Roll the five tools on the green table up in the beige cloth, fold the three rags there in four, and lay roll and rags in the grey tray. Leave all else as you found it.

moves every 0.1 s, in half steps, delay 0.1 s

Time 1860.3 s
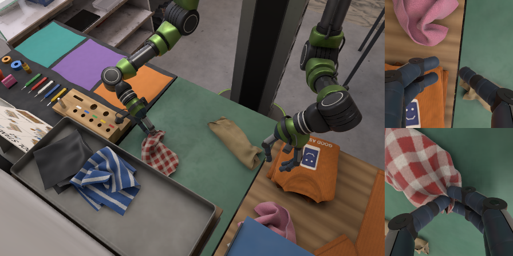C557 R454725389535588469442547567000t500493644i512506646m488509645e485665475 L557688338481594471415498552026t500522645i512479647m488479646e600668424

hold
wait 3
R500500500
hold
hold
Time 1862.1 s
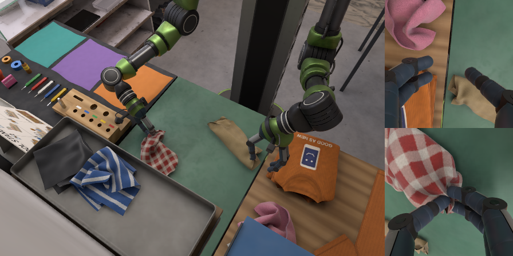C557 R454725389535588469442546567000t500493644i512506646m488509645e485664475 L543690340481594471415499552042t500530645i512471647m488471646e597667423

L422512514500502500500
L419514514
L418514513500506500500
L415516513499508502500
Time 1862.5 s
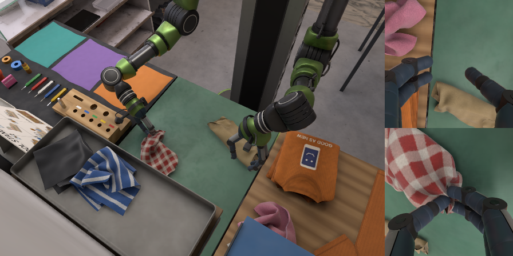C557 R454725389535588469442546567000t500493644i512506646m488509645e485664475 L529692342481594472415499553042t500530645i512471647m488471646e592666421

L414518515499510502500
L412522516499510502500
L412524516499510502500
L411526515499508502500
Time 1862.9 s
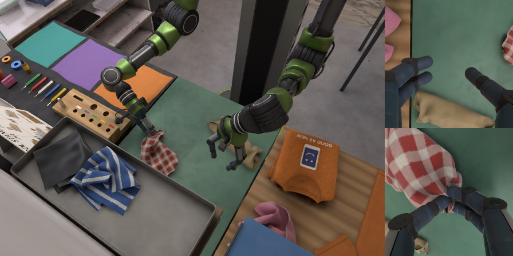C557 R454725389535588469442546567000t500493644i512506646m488509645e485664475 L514696344480594472418499557042t500530645i512471647m488471646e587665418

L408528516499508502500
L424522515500508500500
L454514511
hold
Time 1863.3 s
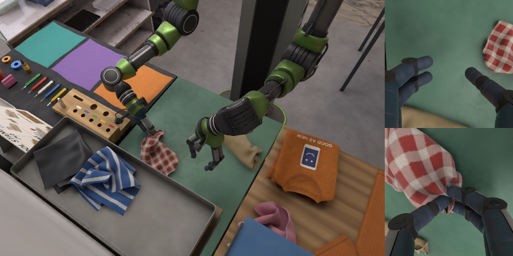C557 R454726389535588469442546567000t500493644i512506646m488509645e485665475 L499700347479594473421499561042t500530645i512471647m488471646e580662415

L500500503499500502500
hold
hold
hold
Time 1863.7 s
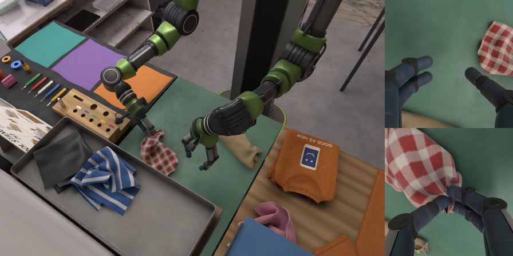C557 R454725389535588469442546567000t500493644i512506646m488509645e485665475 L498701347478594473421499561042t500530645i512471647m488471646e580662416

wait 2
L502498501
hold
R503498502
R508500516499498502500
R514500531498498503500
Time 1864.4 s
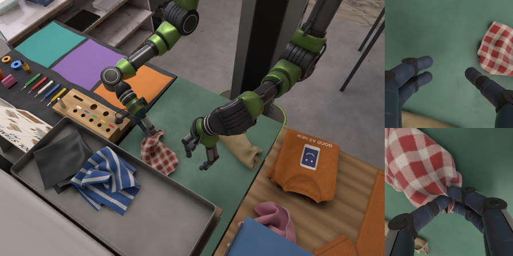C557 R454725389535588469442546567000t500493644i512506646m488509645e486665476 L498701347478594473421499561042t500530645i512471647m488471646e580662416

R521502546496496505500
R523500550496496505500
R524500551496496505500
R525500549496498505500
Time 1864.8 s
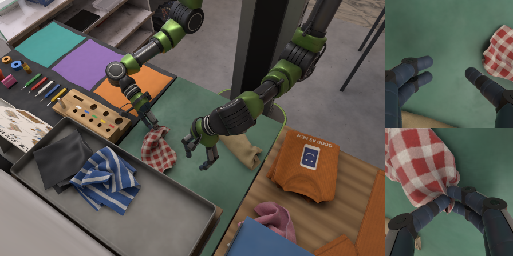C557 R457726396534589468439546565000t500493644i512506646m488509645e490667480 L498701347478594473421499561042t500530645i512471647m488471646e580662416

R528500549496496505500
R528500549496496505500
R528498549496494505500
R528498549496494505500
